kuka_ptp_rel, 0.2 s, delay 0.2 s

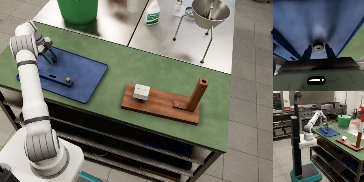R joints -41 59 63 -23 76 -45, 595 353 27, 4 -46 -88, 100 9 0, 47. Torso joints 495. Base. Camera -197 -409 1124, 58 16 -80, 38 -92 10

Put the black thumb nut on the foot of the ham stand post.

PTP_REL {A1 0.03, A2 -0.02, A3 0.12, A4 -0.02, A5 -0.10, A6 0.02}
GRIP(6.8)
